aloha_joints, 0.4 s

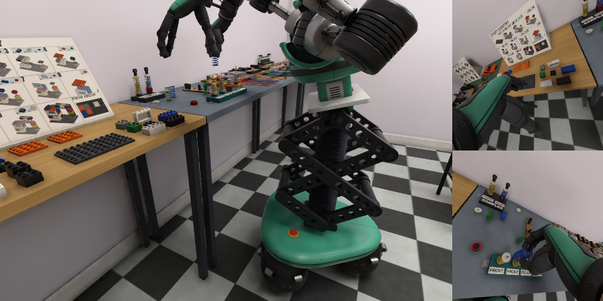R joints 139 19 -98 111 89 -101 119, 460 -7 991, 1 0 -100, 84 -54 1, 20, tips 15 29 124, 24 64 125, 6 64 125, -10 42 58, -21 41 53. L joints 121 114 -69 130 92 -89 27, 361 432 1021, -1 -1 -100, -98 -19 1, 96, tips 15 12 123, 21 -106 124, 4 -106 125, -13 -107 122, -28 -104 102. Torso joints 148. Base. Camera 90 1010 1042, 28 -87 -41, -95 -30 -3
[2.111, 1.983, -1.204, 2.270, 1.604, -1.559, 0.475, 1.00, 0.015, 0.012, 0.123, 0.021, -0.106, 0.124, 0.004, -0.106, 0.125, -0.013, -0.107, 0.122, -0.028, -0.104, 0.102, 2.418, 0.339, -1.706, 1.936, 1.548, -1.770, 2.071, 0.21, 0.015, 0.029, 0.124, 0.024, 0.064, 0.125, 0.006, 0.064, 0.125, -0.010, 0.042, 0.058, -0.021, 0.041, 0.053, 0.148, 0.000, 0.000, 0.000]

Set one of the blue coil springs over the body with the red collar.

[2.112, 1.981, -1.201, 2.268, 1.605, -1.561, 0.474, 1.00, 0.015, 0.012, 0.123, 0.021, -0.106, 0.124, 0.004, -0.106, 0.125, -0.013, -0.107, 0.122, -0.028, -0.104, 0.102, 2.523, 0.630, -1.793, 2.181, 1.570, -1.741, 2.034, 0.06, 0.016, 0.035, 0.123, 0.023, 0.060, 0.124, 0.006, 0.061, 0.124, -0.010, 0.041, 0.058, -0.021, 0.041, 0.053, 0.147, 0.000, 0.000, 0.000]
